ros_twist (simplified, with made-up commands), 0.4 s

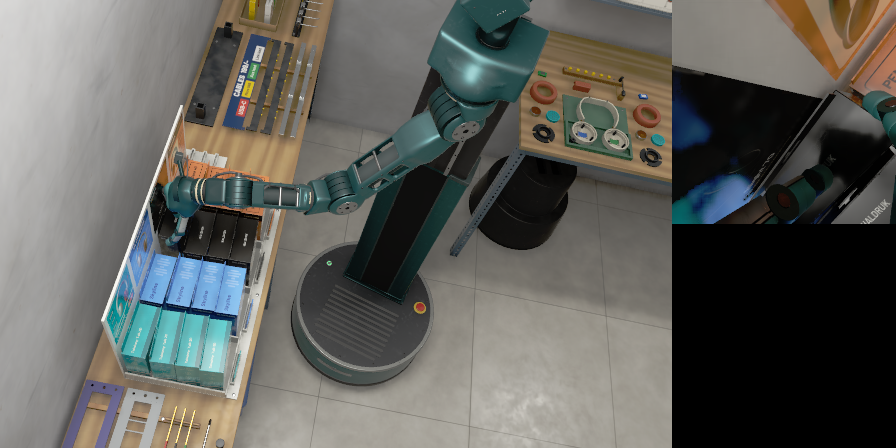R 427 -537 204, 10 -52 -85, -28 80 -53, 112, tips 0 35 135, 68 39 152, -69 40 152. Base. Camera 1097 7 1594, -52 -10 -85, -42 90 15

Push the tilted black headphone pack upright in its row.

twist: {linear: {x: 0.023, y: 0.005, z: 0.025}, angular: {x: 0.05, y: -0.15, z: -0.01}}
gripper: {position: 0.098}
thumb: {thumb_x: 0.000, thumb_y: 0.000, thumb_z: 0.000}
index: {index_x: -0.002, index_y: -0.002, index_z: 0.000}
middle: {middle_x: 0.013, middle_y: -0.006, middle_z: 0.005}
cmd_vel: {linear: {x: 0.000, y: 0.000}, angular: {z: 0.000}}
